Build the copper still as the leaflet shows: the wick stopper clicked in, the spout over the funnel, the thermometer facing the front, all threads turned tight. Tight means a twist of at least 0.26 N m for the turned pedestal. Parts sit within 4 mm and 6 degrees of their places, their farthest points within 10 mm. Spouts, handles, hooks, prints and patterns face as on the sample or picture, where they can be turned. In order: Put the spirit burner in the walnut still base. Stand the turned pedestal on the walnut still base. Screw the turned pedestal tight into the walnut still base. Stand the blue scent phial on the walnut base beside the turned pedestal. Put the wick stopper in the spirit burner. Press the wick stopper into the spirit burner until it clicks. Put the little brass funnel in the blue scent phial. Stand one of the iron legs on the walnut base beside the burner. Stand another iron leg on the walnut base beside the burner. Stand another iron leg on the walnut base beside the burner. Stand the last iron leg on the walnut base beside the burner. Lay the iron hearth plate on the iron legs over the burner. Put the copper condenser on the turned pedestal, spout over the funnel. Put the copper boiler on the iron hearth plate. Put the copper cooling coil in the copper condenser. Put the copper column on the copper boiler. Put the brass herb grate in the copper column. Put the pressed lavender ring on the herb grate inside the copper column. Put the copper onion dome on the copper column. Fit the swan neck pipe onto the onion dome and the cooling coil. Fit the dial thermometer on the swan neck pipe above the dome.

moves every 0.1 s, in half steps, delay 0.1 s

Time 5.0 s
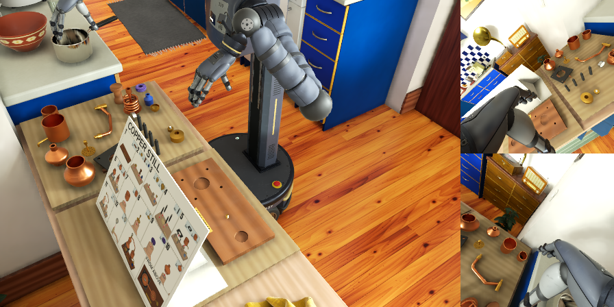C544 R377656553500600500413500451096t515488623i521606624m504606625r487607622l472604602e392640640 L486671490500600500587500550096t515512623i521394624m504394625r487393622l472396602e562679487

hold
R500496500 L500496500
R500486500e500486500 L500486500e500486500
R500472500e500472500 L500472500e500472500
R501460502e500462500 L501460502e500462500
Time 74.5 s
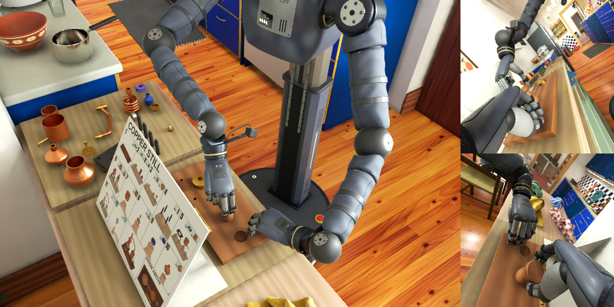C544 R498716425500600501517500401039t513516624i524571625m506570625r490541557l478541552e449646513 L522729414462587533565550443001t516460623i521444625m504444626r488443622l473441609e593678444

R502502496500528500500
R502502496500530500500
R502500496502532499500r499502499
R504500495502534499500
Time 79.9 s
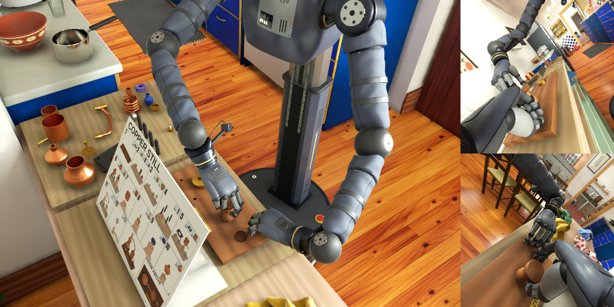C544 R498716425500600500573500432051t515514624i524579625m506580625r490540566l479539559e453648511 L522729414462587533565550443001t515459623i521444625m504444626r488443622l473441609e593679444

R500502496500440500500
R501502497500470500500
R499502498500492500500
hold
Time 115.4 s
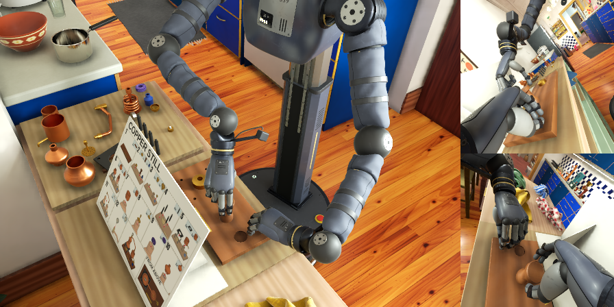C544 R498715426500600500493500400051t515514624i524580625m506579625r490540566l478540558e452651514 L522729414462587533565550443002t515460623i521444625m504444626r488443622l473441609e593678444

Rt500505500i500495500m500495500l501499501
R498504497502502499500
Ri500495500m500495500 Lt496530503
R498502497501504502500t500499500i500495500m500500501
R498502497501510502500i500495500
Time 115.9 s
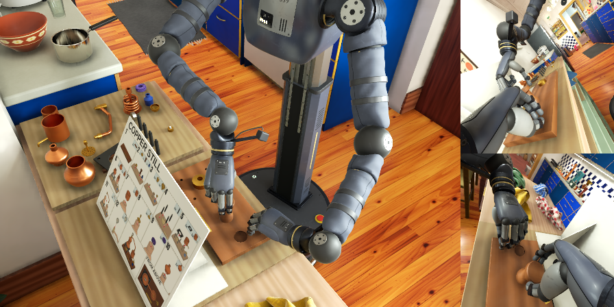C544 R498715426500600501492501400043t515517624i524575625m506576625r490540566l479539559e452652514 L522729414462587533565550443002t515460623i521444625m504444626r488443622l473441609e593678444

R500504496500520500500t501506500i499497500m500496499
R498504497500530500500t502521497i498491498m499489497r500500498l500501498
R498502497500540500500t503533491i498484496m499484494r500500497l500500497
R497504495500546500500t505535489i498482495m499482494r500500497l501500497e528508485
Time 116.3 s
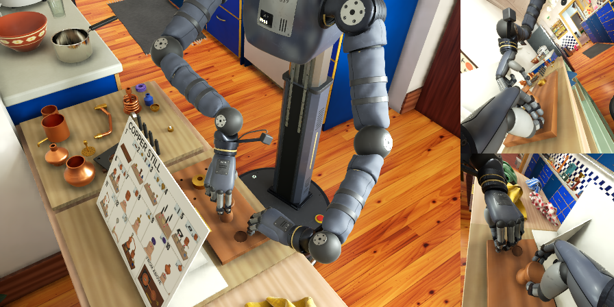C544 R499715426500600500478500402040t514518624i524573626m506575626r490540566l479539559e455653513 L522729414462587533565550443002t515460623i521444625m504444626r488443622l473441609e593678444

R495502496501548502500t507536488i497480494m499479493r500500497l501501498 Lt497531504
R492502498501542502500t511536488r500500497l501501498
R496502498500490500500t515536488m499478492r500500497l500500498 Lt497530504
Rt518536488i496483495r500500497l500500498
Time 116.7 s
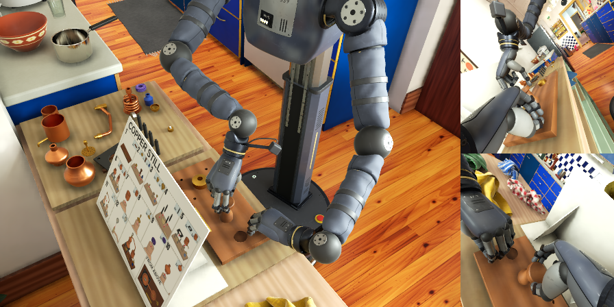C544 R499715425500600500450500414037t504521623i525570625m507575626r490540562l479540555e461655510 L522729414462586533565550443001t515460623i521444625m504444626r488443622l473441609e593678444

R495502499 Lt497531504
Rt515537487r500501497l500501498
hold
Rt512527493i497487497m498485495r500500499 Lt497531503
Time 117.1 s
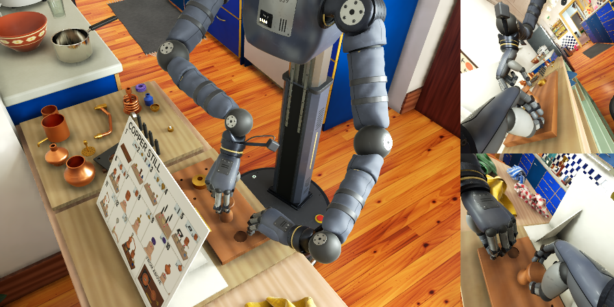C544 R499715426500600500460500408037t509520624i525570625m508575625r490540559l479540553e459655511 L522729414462586533565550443002t515460623i521444625m504444626r488443622l473441609e593678444

R490504499t504508499i499496499m499495499r500499501l500500501
R487504501t500499500i500501500m500501500
R487504501502502499500t500498500i500502500m501502500r500500501l500499501
R488504500502496499500t500497500i499503500m500503500 Lt497530504
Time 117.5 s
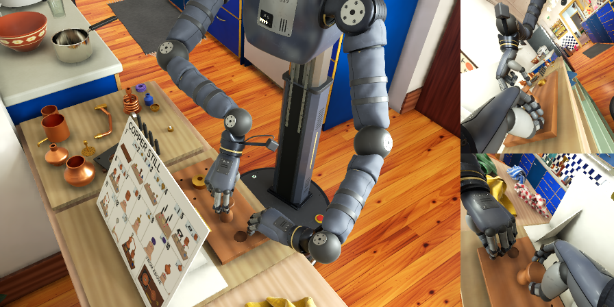C544 R499715426500600500460500408040t509519624i525572625m507576626r490540558l478541553e458655512 L522729414462586533565550443002t515460623i521444625m504444626r488443622l473441609e593678444

R492504498500484500500t500496500i499503500m500504500r500500501 Lt497530504
R496504498500470500500t502494500i499506500m499505500r500500503l500500502e478486506 L500526504t497529504
R500502496500458500500t504497500i499505500m499501500r500500504
R500500496500454500500t504500500i499503500m499499500 Lt497528504
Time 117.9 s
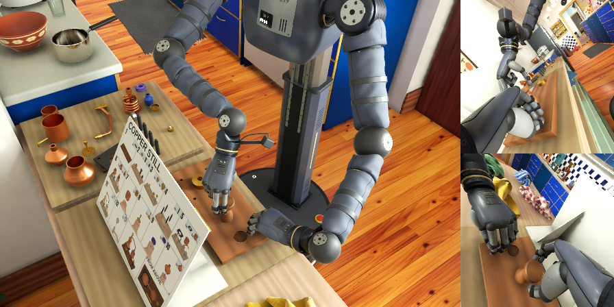C544 R497715426500600500471500404050t510514624i525577626m507581626r491540560l478540554e455654513 L522729414462587533565550443002t515461623i521444625m504444626r488443622l473441609e593678444

R498502497500470500500t503501500i499500500r500500502l500500502 Lt497527504
Rr500500502
Rr500500502 Lt497526504
Rr500501503l501499503
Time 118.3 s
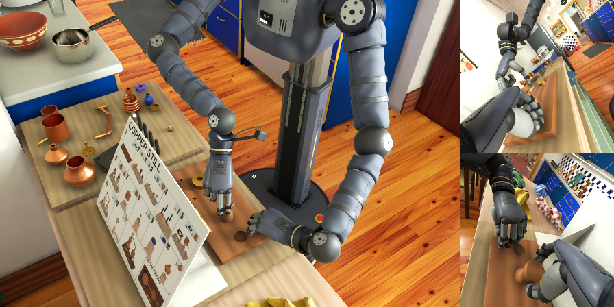C544 R497715426500600500493500400051t514513624i523579626m506580626r491540564l478540557e451651514 L522729414462587533565550442002t515460622i521444625m504444626r488443622l473441609e593678444

Lt498525505
Rt501501501i500499500m500498500
Rt501505501i500495500m500494500 Lt498525505
Rt501505500 Lt498525504
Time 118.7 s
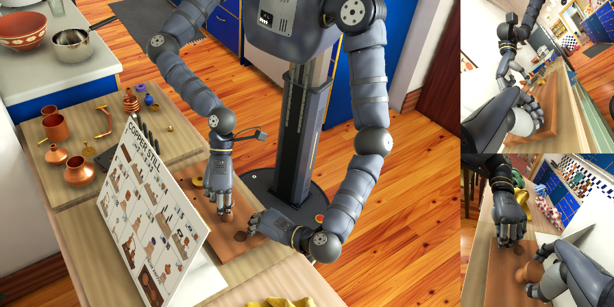C544 R497715426500600500493500400050t515514625i523579626m506579626r491541566l479539559e451651514 L522729414462587533565550443000t515459623i521444625m504444626r488443622l473441609e593678444

R500504496502502499500t500505500i500495500m500494500
R501504497502506499500t500500499i500499500m500494500 Lt498526504
R499502498500512500500t501507499i500496500m500496499r499500499
R499502498500518500500t502522495i499490498m500490496r499500497l500501498 Lt498527504
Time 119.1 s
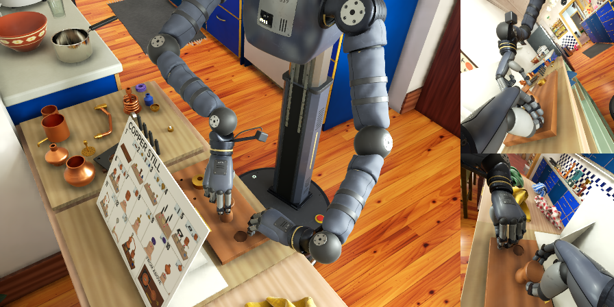C544 R498715426500600500489500401043t514517624i524575626m506574626r491541566l479539559e452652514 L522729414462587533565550443000t516459623i521444625m504444626r488443622l473441609e593678444

R499504498500530500500t504535490i498483496m499484494
R498504497500540500500t505536488i498482495m499482493r500500497l501500497e525510487
R498502497503546501500t508537488i498481495m499480493r500500497l501501498 L500524504
R496502498503548501500t512537488m499479492l501501498
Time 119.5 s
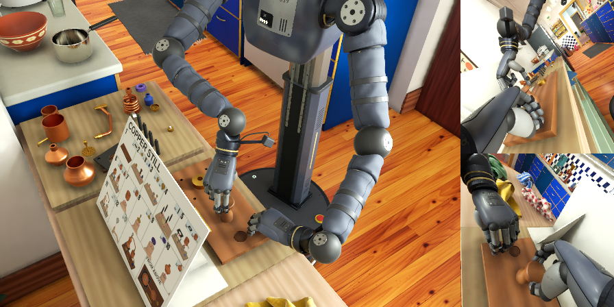C544 R498715426501600500467500406038t508520623i524572625m507574626r490541563l479540557e455654513 L522729414462587533565550443001t515459623i521444625m504444626r488443622l473441609e593678444

R498502497500492500500t515536488r500500497l500500498
Rt519537488m497478492l500500498
Rt519538487r500501497l500500498 Lt498527505
Lt498526505
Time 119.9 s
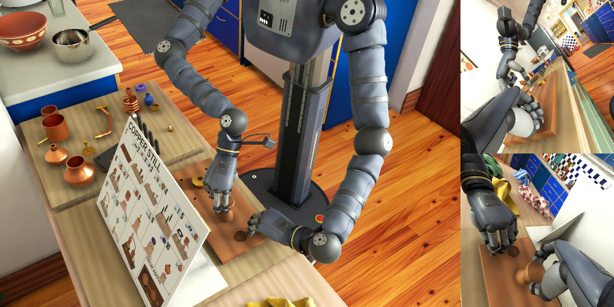C544 R498715426500600500467500406038t509520624i525572625m508573625r490540560l479540554e456654513 L522729414462587533565550442001t516460622i521444625m504444626r488443622l473441609e593678444

Rm498479492r500501497l500501498
Rt513529492i497487497m498484495r500500498 L500522504t498532504i500494501m500494500r500494500l500494500
Rt505510499i499495499m499494499r500499500l501500500 L499506505t498543501i500486500m500487499r500491499l498486500
Rt500499500i500501500m500501500r500500502l500499501 L499488505t497549499i500485500m500486499r500486500l499486500
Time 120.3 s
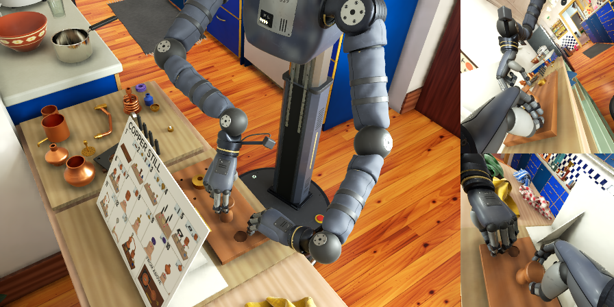C544 R498715426501600500467500406038t509519624i525572625m507574626r490541557l478541552e456654513 L522728414462587533565550443006t515461623i521440626m504441626r487440622l473438609e593678444

Rt500498500i500502500m501502500 L505474501501502497500t498547498i500490500m500489500l500490500
R499500498t501497500i500503500m500503500l500500501 L510468501r500493500
R499482498t501497500i500504500m500504500 L519476508502502496500t499519497
R495464503500504500500t504493500i500507500m499506500r500500502l500500502e486480499 L530484515503504493500t502482502
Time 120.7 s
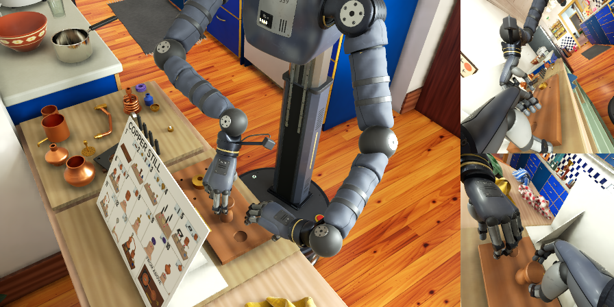C544 R498715426500600500466501406045t508516624i525575625m507577626r490541559l478540553e456655513 L523722415464587534565549442066t513508623i521428626m504427625r487428622l472425609e596678445

R474460515500510500500t506495500i499505500m499504499e474478507 L545500524504508488500t502473502
R454468532500518500500t505498500r500500502e461486524 L556514532505510485500t502475501
R435480551500526500500t503501500r500500502l500500502e450496542 L558524535504512484500
R428490567500530500500r500500502e446504554 L557530533505512481500
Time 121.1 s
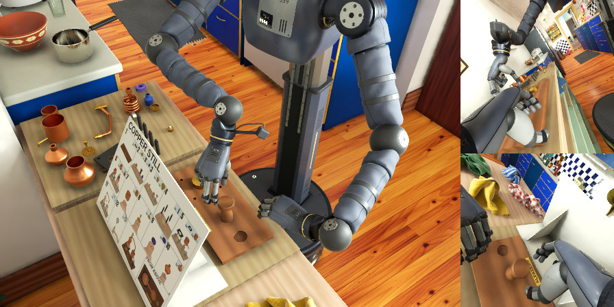C544 R491707430501600500457500410055t514511624i524580625m506581625r490541561l478540555e451651514 L534723421474589538566545439040t515482625i521428626m504427625r487427621l472425609e603677446

R431496579500532500500r500500502e449508559 L555538533505512481500t500498500
R436500588500534500500t500501500r500500502l501500502e454510563 L553540534502512480500
R442502591503534501500r500500502e461510563 L551542535502514480500
R449506594503536501500e465512563 L549546536502514480500
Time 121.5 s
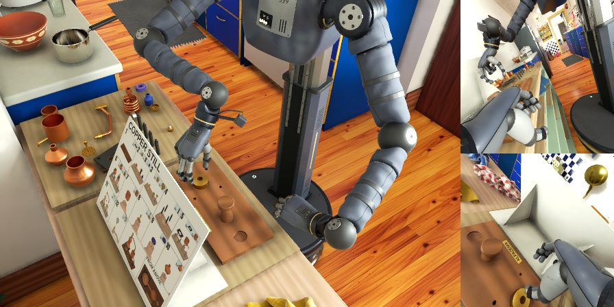C544 R476706448501600499436500423054t515512624i524581625m506581625r490541564l478540557e440652527 L546731428491590542566537434037t515479624i521428626m504427625r487427621l472425609e609677448

R452506594502536499500r500499501l500499501e471512564 L547548532502512480500
R455508597502536499500r500499501e475514567 L547548532502512480500
R458506597501536502500e477512567 L546548533500512481500
R462508600501534502500l501500501e480512568 L543550533499512482500
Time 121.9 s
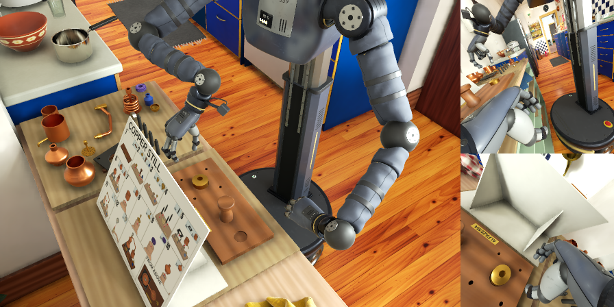C544 R466707468501600499418500443053t515512624i524581625m506581625r490540565l478539559e433655542 L557742436509590543564528429037t515479624i521428626m504427625r487427621l472425609e611677450

R465508601503534501500e482508571 L543552533499512482500
R467510601502534499500e485506572 L543554533500510484500
R467510601502534499500e487502575 L543554533500510484500
R467508601503532501500 L543554533498510485500
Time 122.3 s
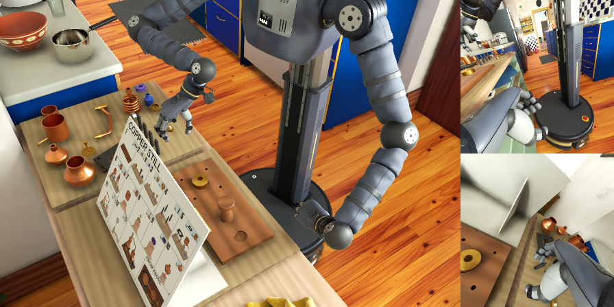C544 R458708490501600499406500466053t515512624i524581625m506581625r490540566l479539560e428656558 L568754443524588542561520423037t515479624i521428626m504427625r487427621l472425609e612678452

R467508601501530502500 L541554534498510485500
R467510601500530500500 L541556534498510485500
R467508601502528499500e494478587 L542554531496508486500
R469508600502526499500e496468586 L542554531497508488500
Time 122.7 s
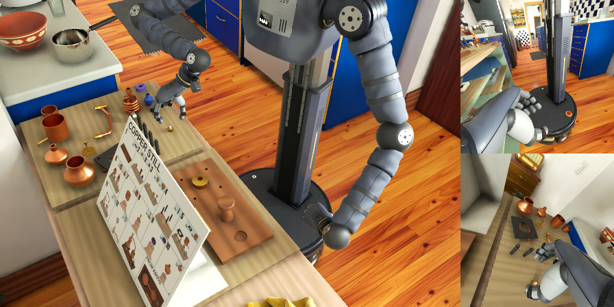C544 R451710512500600499401500489053t515512624i524581625m506581625r490540566l479539560e427656577 L577765450537585538557512419037t515479624i521428626m504427625r487427621l472425609e611681455

R468510598503524501500e500464589 L542556531498508489500
R466510599501524502500e504456591 L542556531497508490500
R464510599500522500500 L542554531497506490500
R461510598500522500500 L541552529497506490500
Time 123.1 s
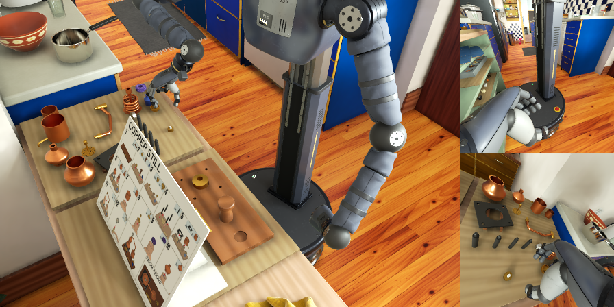C544 R443712534500600500400500507053t515512624i524581625m506581625r490540566l479539560e427647596 L587778456546582534553506415037t515479624i521428626m504427625r487427621l472425609e608684458

R456510594502520499500 L540550527498506492500
R452512587502518499500 L538546524496506493500
R449512575500514500500 L534538522497504495500
R450510560500512500500 L530532519498502497500
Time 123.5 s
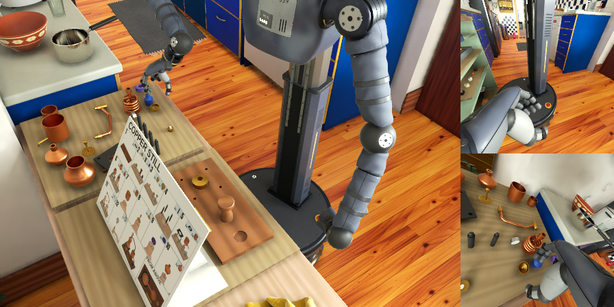C544 R434715554501600500402501521053t515512624i524581625m506581625r490540566l479539560e430633614 L596788462552580531550501413037t515479624i521428626m504427625r487427621l472425609e603687461

R454508544501510502500 L528528516498502497500
R460506526501506502500 L523522512
R475504513500504500500 L513510506499502498500
hold
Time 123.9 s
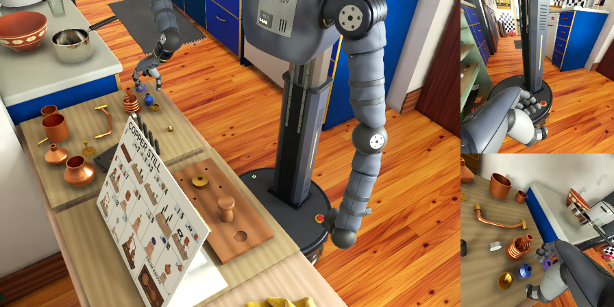C544 R424716563500600500404500527053t515512624i524581625m506581625r490540566l479539560e433625621 L602793465554579530549499413037t515479624i521428626m504427625r487427621l472425609e597689463

R500500500500500500500
hold
Rt500505500i500496500m500496500
R498508497t500511500i500490500m500489500
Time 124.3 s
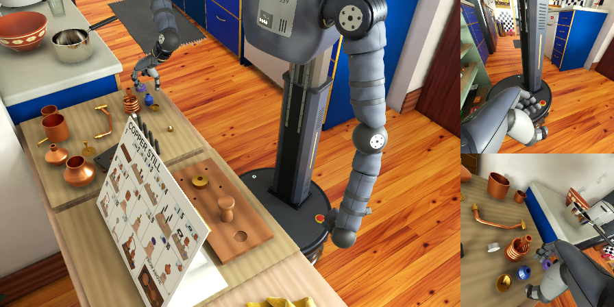C544 R424716563500600500404500528053t515513624i524580625m506581625r490540566l479539560e433624621 L602793465554579529548499413037t515479624i521428626m504427625r487427621l472425609e598689463

R495516496t501509500i499496500m500496500l500500499
R496518498t500501500i500498500m500499500l500499500
R497518499t500502500i500497500m500496500
R499518498t501508499i500494499m500494499r500500499l500500499
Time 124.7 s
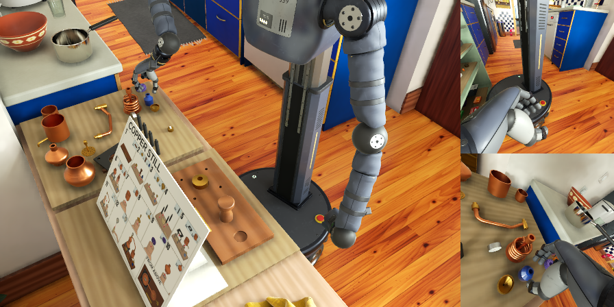C544 R423719562500600500404500528039t515520624i524574625m506575625r490540566l479539559e433626620 L602793465555579529548499413037t515479624i521428626m504427625r487427621l472425609e598689463

R500520500t502523494i499488497m500489497r500500497l500501498
R500520500t500502500i500498500m500499500r500500501l500501500
R500518500t500509498i499495499m500495499r500500499l500500499
Rt499488503i500505502m500504502r500500502l500500501
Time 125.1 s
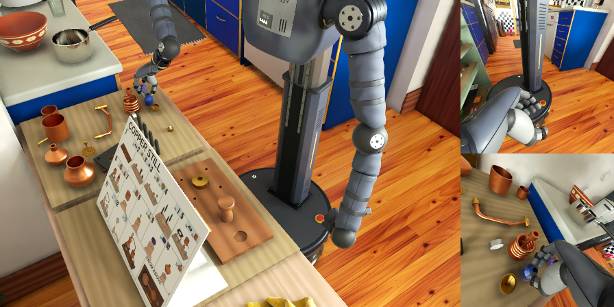C544 R423724562500600500404500527019t516532622i523566624m506567624r490540565l479540558e432629619 L602793465554579529548499413037t515479624i521428626m504427625r487427621l472425609e598689463

R500502500
hold
hold
Rt500499500
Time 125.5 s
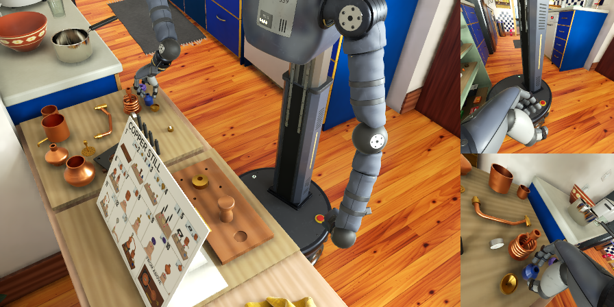C544 R423725562500600500404500528032t515523624i523570626m506570625r490540566l478539559e432629618 L602793465554579529548499413037t515479624i521428626m504427625r487427621l472425609e598689463

hold
R501498502
R502496503
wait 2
Ri500498500m500499500
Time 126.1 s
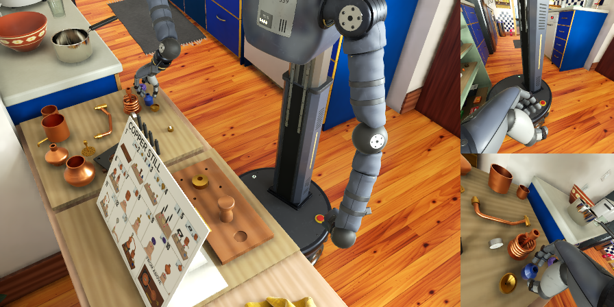C544 R423724563500600500404500528031t515524624i523570626m506570625r490540566l478539559e432629619 L602793465554579529548499413037t515479624i521428626m504427625r487427621l472425609e598689463

Rt500504500i500494500m500495500
hold
Rt500504500i500494499m500495500
Rt500504500i500494499m500495500
Ri500495500m500495500
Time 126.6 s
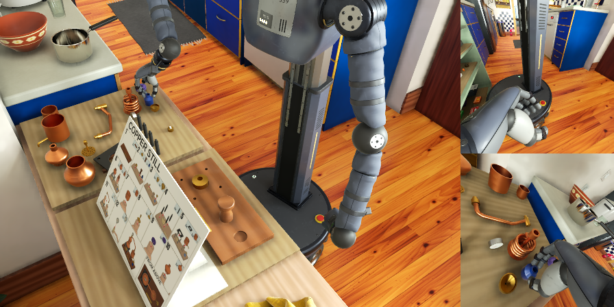C544 R423724563500600500404500528021t515528624i523563625m506564625r490540566l478539559e432629619 L602793465554579529548499413037t515479624i521428626m504427625r487427621l472425609e598689463

Rt500504500i500496500m500495500
Rt500504500i500496500m500495500
Rt500504500i500495500m500495500
Rt500499500i501500500m500495500
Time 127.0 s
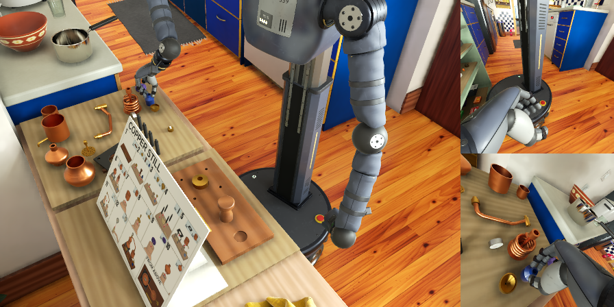C544 R423724563500600500404500528012t515531624i524558626m506558625r490540566l478539559e432629619 L602793465554579529548499413037t515479624i521428626m504427625r487427621l472425609e598689463

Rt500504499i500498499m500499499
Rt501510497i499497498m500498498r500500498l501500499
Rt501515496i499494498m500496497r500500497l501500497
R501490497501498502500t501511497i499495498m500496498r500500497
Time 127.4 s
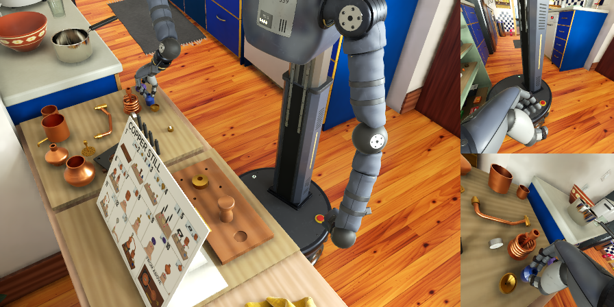C544 R423724563500600500404500528010t515532624i524558625m506557625r490540565l479539558e432629619 L602793465554579529548499413037t515479624i521428626m504427625r487427621l472425609e598689463

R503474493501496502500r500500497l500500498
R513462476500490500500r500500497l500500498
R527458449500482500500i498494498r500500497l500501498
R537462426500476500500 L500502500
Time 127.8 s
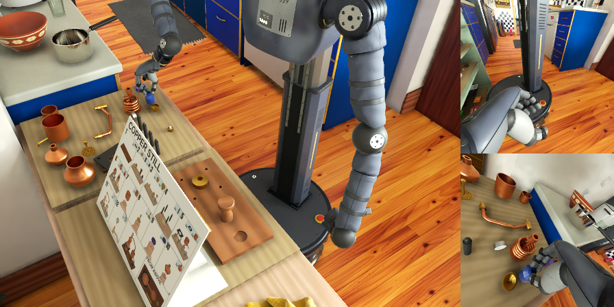C544 R425718559500600500402500522009t515533624i524558625m507556624r490540561l479540555e432627619 L602793465555579529548499413037t515479624i521428626m504427625r487427621l472425609e598689463

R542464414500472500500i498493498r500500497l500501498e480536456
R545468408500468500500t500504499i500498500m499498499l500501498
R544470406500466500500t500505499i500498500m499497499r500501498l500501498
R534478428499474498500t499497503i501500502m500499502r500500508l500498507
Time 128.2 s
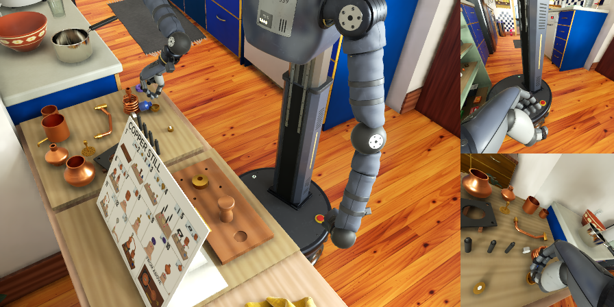C544 R434710540499600500400499500000t516542622i523553624m506553623r490540558l478541553e428635611 L602793465555579529549499413037t515479624i521428626m504427625r487427621l472425609e597689463

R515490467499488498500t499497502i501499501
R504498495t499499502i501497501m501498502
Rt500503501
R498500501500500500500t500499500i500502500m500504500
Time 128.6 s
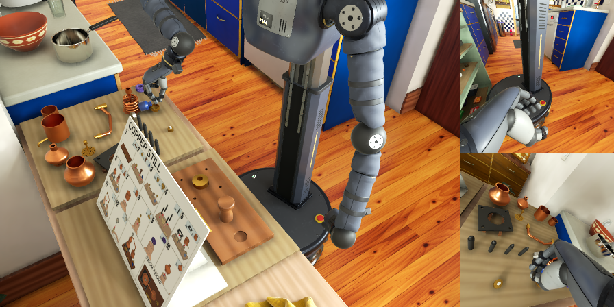C544 R438708533500600500400500491000t515540624i524552626m507551626r490540566l478539560e427640605 L602793465554579529548499413037t515479624i521428626m504427625r487427621l472425609e597689463

R496496505504488500500t500489499i500513499m500514500
R493492511509474499500t500480500i501520501m500521500
R490490518512468500500t500478500i501522500m500521500
R490492518512466500500i499517499m500514500
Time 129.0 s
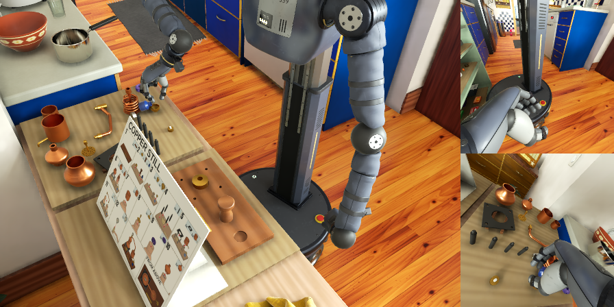C544 R436707535500600505402501479025t515526625i525566627m507568626r490540566l478539560e427637607 L602793465555579529548499413037t515479624i521428626m504427625r487427621l472425609e597689463

R490496515510466501500
R492496514510466501500
R492498514510466501500i500501500
R493498516511466503500
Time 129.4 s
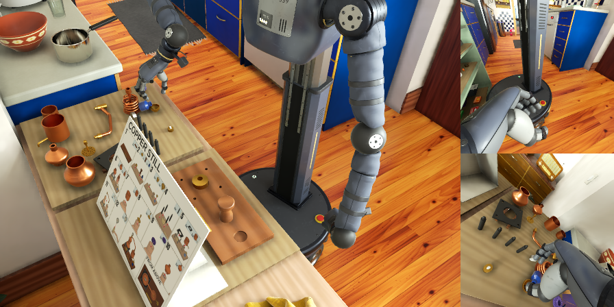C544 R434706539497599513411503455047t515516624i523578625m507578626r490540566l478539560e429630614 L602793465555579529548499413037t515479624i521428626m504427625r487427621l472425609e597689463

R493500516511466503500
R495500515511466503500
R495502515511466503500
R497502514509466504500
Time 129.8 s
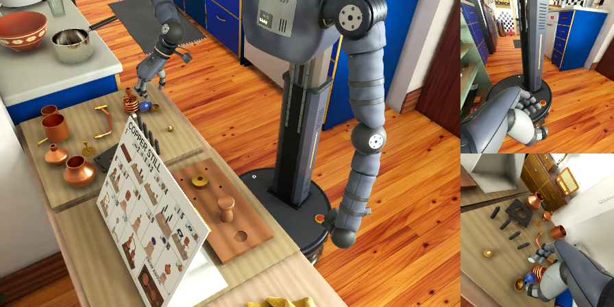C544 R433706542491598520425506434047t515515624i524578625m507578626r490540566l478539560e431624619 L602793465554579529548499413037t515479624i521428626m504427625r487427621l472425609e597689463

R497504514510466505500
R497506514509466507500
R497506514509468507500
R498508515509468507500
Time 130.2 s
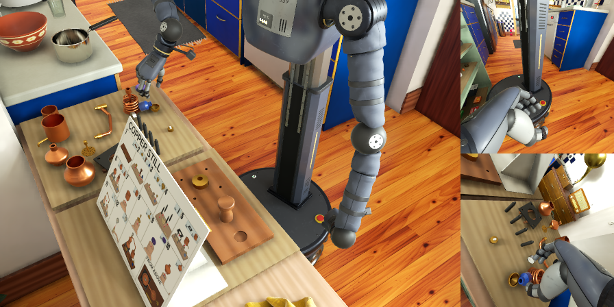C544 R431707545481595523445509417047t515516624i524578625m507578626r490540566l478539560e434620623 L602793465554579529548499413037t515479624i521428626m504427625r487427621l472425609e597689463

R498508515509466507500
R498510513509466507500
R498512513510466508500
R500514512508466509500
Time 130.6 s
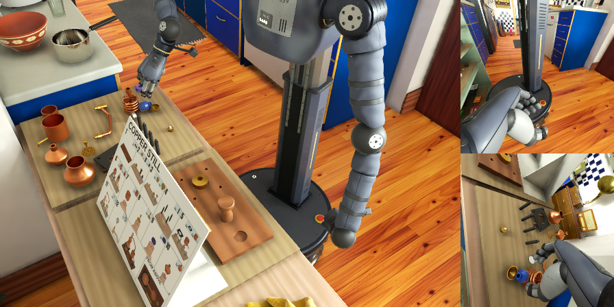C544 R431709548470592523467513407047t515516624i524578625m507578626r490540566l478539560e436617626 L602793465554579529548499413037t515479624i521428626m504427625r487427621l472425609e597689463

R499516510505466509500
R500518507505466509500
R499518505505466509500
R498520504505468509500
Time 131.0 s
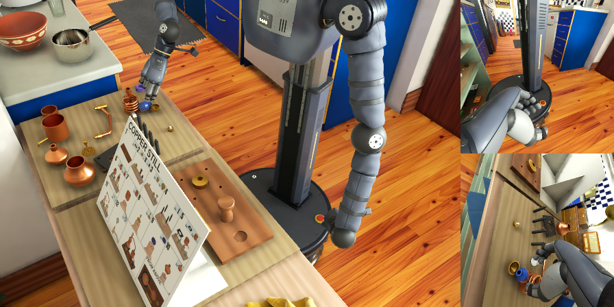C544 R430712550458589518491516402047t515516624i524578625m507578626r490540566l478539560e437615627 L602793465554579529548499413037t515479624i521428626m504427625r487427621l472425609e597689463

R493526504505470509500
R489530504504474507500
R483534506503484505500
R478538506
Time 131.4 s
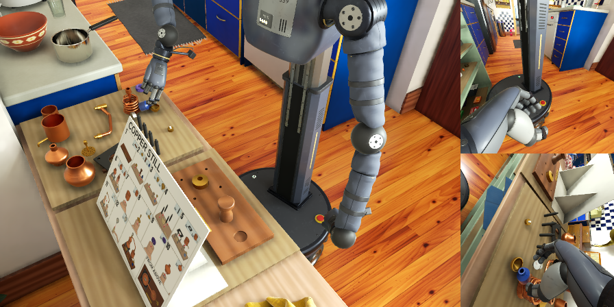C544 R428718551450586512511520403047t515516624i524578625m507578626r490540566l478539560e436616626 L602793465554579529548499413037t515479624i521428626m504427625r487427621l472425609e597689463

R485528502
R494510501
hold
hold
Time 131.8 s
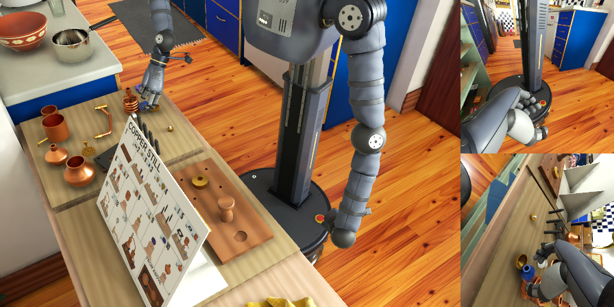C544 R425723552449585511511520403047t515516624i524578625m507578626r490540566l478539560e435619625 L602793465555579529548499413037t515479624i521428626m504427625r487427621l472425609e597689463

R496506500t500502500i500498500m500498500
R488516503t500504500r500500499l501500499
R487520501t500501500i500499500m500499500r499500500l501500500
R488520503498500501500t500501500i500499500
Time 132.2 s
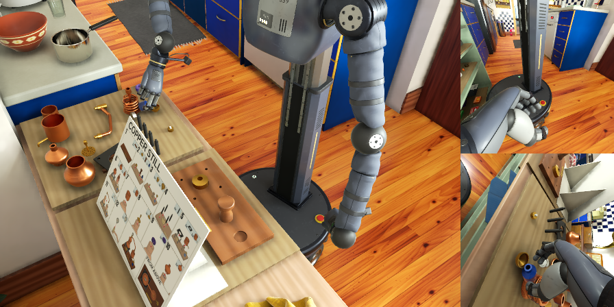C544 R423725552449585511511520403043t515518624i524576626m507576626r490540566l479539559e435620624 L602793465554579529548499413037t515479624i521428626m504427625r487427621l472425609e597689463

R488518503
R490516503
R494510501
hold
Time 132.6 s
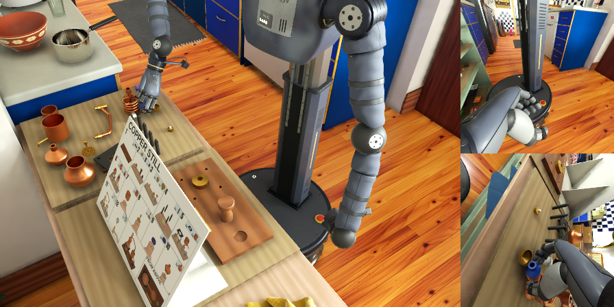C544 R421729552449585511511519403043t515518624i524576626m507576626r490540566l479539560e434622623 L602793465554579529548499413037t515479624i521428626m504427625r487427621l472425609e597689463

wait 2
Rt500505500i500495500m500494500
hold
Ri500495500m500494500
Rt500504500i500495500m500494500
